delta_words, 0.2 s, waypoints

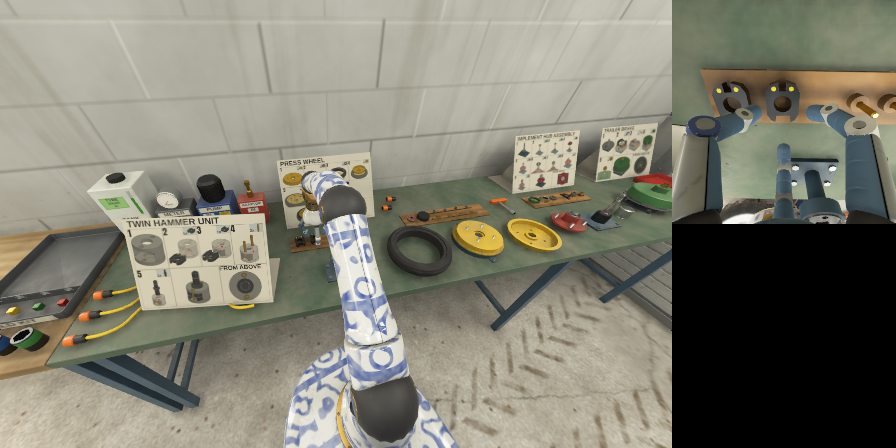R -81 641 651, -1 100 -1, 96 0 -29, 57, tips 0 -37 147, 32 19 146, -31 18 146. Base. Camera 1557, 0 66 75, 100 0 0

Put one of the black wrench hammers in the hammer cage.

R left 1 down 15 near 6 ccw 1 open 1t500500500i500499500m500500500 B500500500
